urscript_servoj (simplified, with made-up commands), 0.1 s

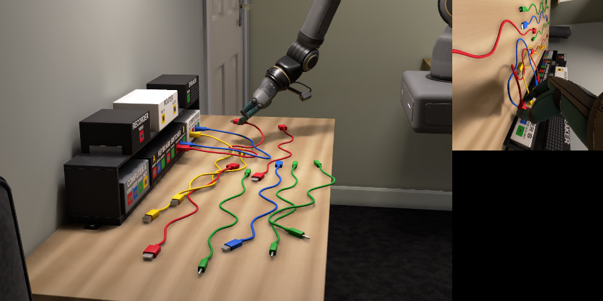R joints 27 52 3 104 -82 -44 -28, 544 -77 818, 66 -14 -74, 20 98 0, 7, tips 12 26 105, 13 53 106, 6 38 53. Torso joints 580. Base. Camera 320 1387 1165, 17 -95 -28, -98 -18 -1
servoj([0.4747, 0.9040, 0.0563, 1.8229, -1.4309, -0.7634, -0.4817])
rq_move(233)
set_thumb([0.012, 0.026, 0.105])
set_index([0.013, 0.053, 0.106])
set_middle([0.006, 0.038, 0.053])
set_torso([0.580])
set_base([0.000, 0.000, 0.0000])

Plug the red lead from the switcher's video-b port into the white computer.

servoj([0.3975, 0.9859, 0.0467, 1.6423, -1.6203, -0.8072, -0.3341])
rq_move(255)
set_thumb([0.014, 0.034, 0.102])
set_index([0.014, 0.045, 0.103])
set_middle([0.006, 0.038, 0.052])
set_base([0.000, 0.000, 0.0001])
